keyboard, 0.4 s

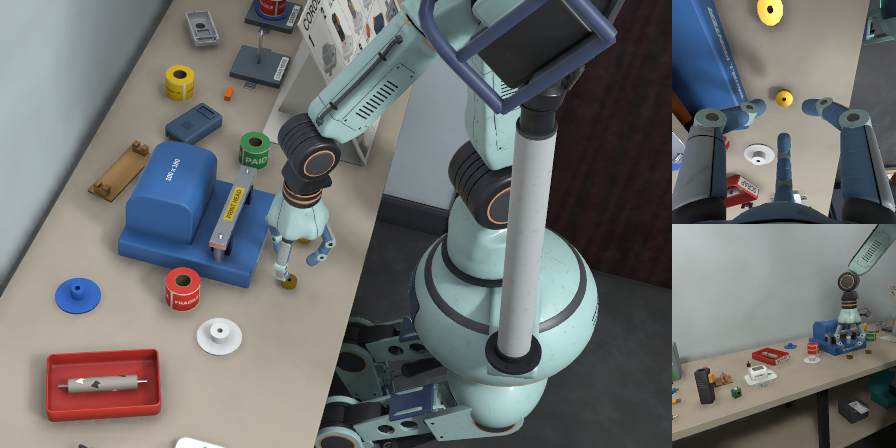R 100 1285 1105, 0 100 0, 63 0 -77, 47, tips 0 -32 147, 27 16 146, -28 16 146. Camera 1354, 10 73 68, 99 -13 0

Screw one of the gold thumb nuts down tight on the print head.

> d1 f15 q5 x1
